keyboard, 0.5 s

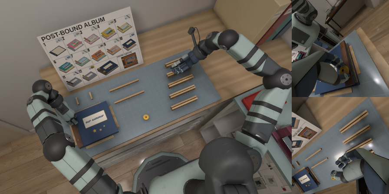R 125 764 440, -87 28 -40, 19 95 26, 17, tips 13 24 104, 17 54 105, 3 54 105, -11 55 102. L -336 889 237, 0 100 -1, -72 1 69, 18, tips 13 -25 104, 19 -55 105, 5 -55 105, -8 -36 47. Base. Camera 952, 1 93 37, 100 -1 0

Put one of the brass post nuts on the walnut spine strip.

L> d1 w1 q44 z3 thumb 0 15 4 index 0 -8 2 middle 0 -10 3
